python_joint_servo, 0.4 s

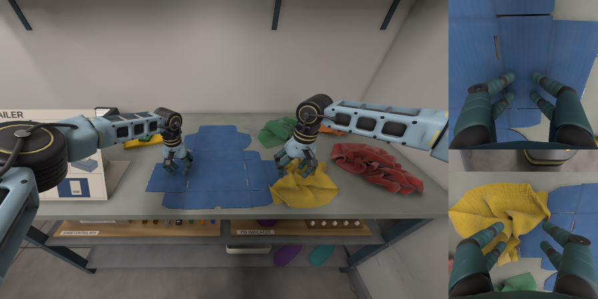R joints 113 43 -117 90 -74 79 131, 521 -224 909, 0 0 -100, -2 100 0, 59, tips 19 -37 131, 19 37 131, -19 37 131, -19 -38 131. L joints 101 22 -121 61 -67 72 124, 592 175 838, 0 0 -100, -1 100 0, 23, tips 19 20 131, 19 -20 131, -19 -21 131, -19 19 131. Torso joints 620. Base. Camera 138 -1 1329, 76 0 -65, 0 -100 0
right.servo_j([1.964, 0.746, -2.042, 1.572, -1.283, 1.377, 2.285])
right.gripper.move(0.059)
right.move_thumb(0.019, -0.037, 0.131)
right.move_index(0.019, 0.037, 0.131)
right.move_middle(-0.019, 0.037, 0.131)
right.move_ring(-0.019, -0.038, 0.131)
left.servo_j([1.759, 0.379, -2.111, 1.072, -1.176, 1.256, 2.163])
left.gripper.move(0.023)
left.move_thumb(0.019, 0.020, 0.131)
left.move_index(0.019, -0.020, 0.131)
left.move_middle(-0.019, -0.021, 0.131)
left.move_ring(-0.019, 0.019, 0.131)
torso.move(0.620)
base.move(0.000, 0.000, 0.000)

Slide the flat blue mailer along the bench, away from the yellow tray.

right.servo_j([1.933, 0.751, -2.061, 1.636, -1.320, 1.320, 2.343])
right.gripper.move(0.058)
right.move_thumb(0.019, -0.038, 0.131)
right.move_index(0.019, 0.038, 0.131)
right.move_middle(-0.019, 0.038, 0.131)
right.move_ring(-0.019, -0.038, 0.132)
left.servo_j([1.752, 0.380, -2.114, 1.073, -1.178, 1.248, 2.163])
left.gripper.move(0.026)
left.move_thumb(0.019, 0.021, 0.132)
left.move_index(0.019, -0.021, 0.132)
left.move_middle(-0.019, -0.020, 0.131)
left.move_ring(-0.019, 0.022, 0.132)
